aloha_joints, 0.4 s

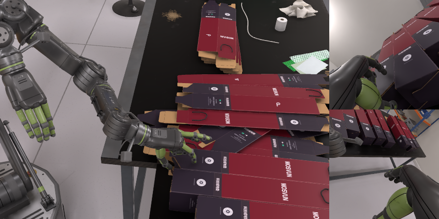R joints 111 5 -88 89 -106 91 -97, 490 77 1054, 0 0 -100, 100 0 0, 96, tips 15 -12 123, 21 106 124, 4 106 125, -13 107 122, -28 104 102. L joints 55 25 -39 64 -14 -78 71, 694 390 866, 29 35 -89, -56 -70 -45, 38, tips 15 -8 124, 21 -83 126, 5 -40 64, -18 -144 98, -30 -108 100. Torso joints 350. Camera 1267 -191 1768, -57 50 -65, 64 77 4
[0.955, 0.434, -0.687, 1.115, -0.247, -1.368, 1.247, 0.40, 0.015, -0.008, 0.124, 0.021, -0.083, 0.126, 0.005, -0.040, 0.064, -0.018, -0.144, 0.098, -0.030, -0.108, 0.100, 1.931, 0.089, -1.528, 1.546, -1.856, 1.581, -1.691, 1.00, 0.015, -0.012, 0.123, 0.021, 0.106, 0.124, 0.004, 0.106, 0.125, -0.013, 0.107, 0.122, -0.028, 0.104, 0.102, 0.350]

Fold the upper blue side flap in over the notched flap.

[0.955, 0.414, -0.691, 1.030, -0.261, -1.305, 1.274, 0.40, 0.015, -0.008, 0.125, 0.021, -0.082, 0.125, 0.005, -0.040, 0.064, -0.018, -0.144, 0.097, -0.030, -0.108, 0.100, 1.929, 0.084, -1.530, 1.535, -1.856, 1.578, -1.698, 1.00, 0.015, -0.012, 0.123, 0.021, 0.106, 0.124, 0.004, 0.106, 0.125, -0.013, 0.107, 0.122, -0.028, 0.104, 0.102, 0.350]
